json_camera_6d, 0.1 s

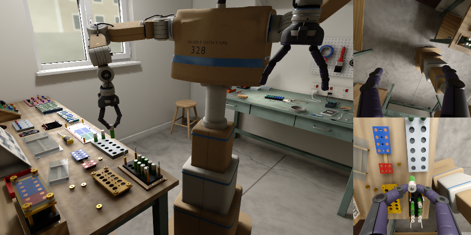R -294 37 1000, 0 93 37, 75 -24 61, 12, tips 0 -15 145, 0 14 146. L 310 -93 590, 0 93 37, -90 -16 40, 126, tips 0 75 146, 0 -74 147. Base. Camera 1371, 0 -93 -36
{"right": {"position": [-0.294, 0.037, 1.000], "rotation": [-0.660, -0.279, 0.698, 0.751, -0.243, 0.613], "gripper": 0.012, "thumb": [0.000, -0.015, 0.145], "index": [0.000, 0.014, 0.146]}, "left": {"position": [0.310, -0.093, 0.590], "rotation": [-0.431, 0.331, -0.839, -0.902, -0.156, 0.402], "gripper": 0.126, "thumb": [0.000, 0.075, 0.146], "index": [0.000, -0.074, 0.147]}, "base": [0.000, 0.000, 0.000]}

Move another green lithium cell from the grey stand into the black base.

{"right": {"position": [-0.255, 0.050, 0.963], "rotation": [-0.817, -0.207, 0.538, 0.577, -0.299, 0.760], "gripper": 0.001, "thumb": [0.000, 0.000, 0.139], "index": [0.000, -0.008, 0.136]}, "left": {"position": [0.310, -0.093, 0.590], "rotation": [-0.431, 0.331, -0.839, -0.902, -0.158, 0.401], "gripper": 0.126, "thumb": [0.000, 0.075, 0.146], "index": [0.000, -0.074, 0.147]}, "base": [0.000, 0.000, 0.000]}
